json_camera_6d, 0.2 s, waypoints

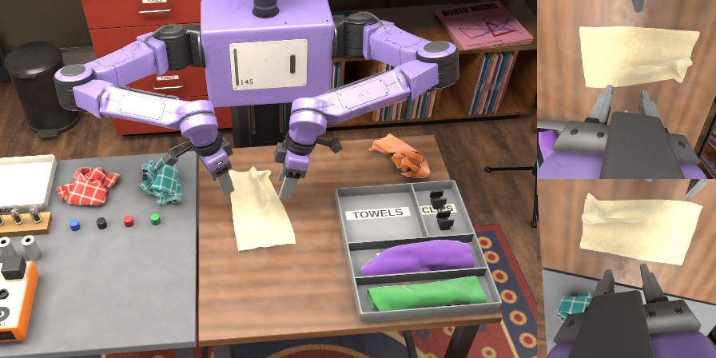R -110 6 1501, 20 64 74, 48 59 -65, 48. L 40 15 1492, -23 71 66, -1 -68 73, 48. Base. Camera 1177, -2 -69 -72
{"right": {"position": [-0.110, 0.006, 1.501], "rotation": [0.852, -0.488, 0.190, 0.482, 0.591, -0.646], "gripper": 0.048}, "left": {"position": [0.040, 0.015, 1.492], "rotation": [-0.974, -0.161, -0.160, -0.008, -0.681, 0.732], "gripper": 0.048}, "base": [0.000, 0.000, 0.000]}

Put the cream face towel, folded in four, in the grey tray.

{"right": {"position": [-0.111, 0.013, 1.497], "rotation": [0.906, -0.411, 0.097, 0.364, 0.643, -0.674], "gripper": 0.048}, "left": {"position": [0.033, 0.011, 1.497], "rotation": [-0.975, -0.097, -0.201, -0.077, -0.697, 0.713], "gripper": 0.048}, "base": [0.000, 0.000, 0.000]}
